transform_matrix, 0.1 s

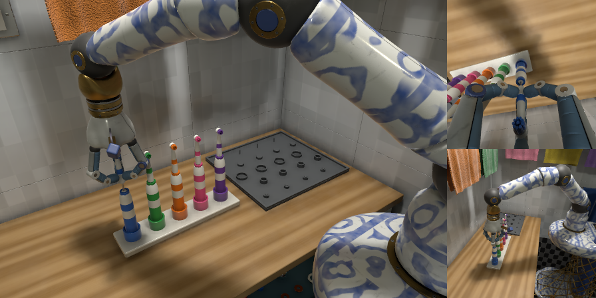R 538 336 176, 1 -1 -100, 70 71 1, 8, tips 0 -13 131, 10 6 132, -10 5 131. Base. Camera -53 477 567, 72 -48 -50, -56 -83 -2
matrix: -0.713 0.701 0.014 0.538 0.701 0.713 -0.005 0.336 -0.014 0.006 -1.000 0.176; gripper: 0.008; thumb: 0.000 -0.013 0.131; index: 0.010 0.006 0.132; middle: -0.010 0.005 0.131
base: 0.000 0.000 0.000

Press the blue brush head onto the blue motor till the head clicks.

matrix: -0.712 0.702 0.016 0.539 0.702 0.712 -0.004 0.336 -0.014 0.008 -1.000 0.170; gripper: 0.004; thumb: 0.000 0.004 0.117; index: -0.013 -0.008 0.108; middle: 0.011 -0.007 0.111
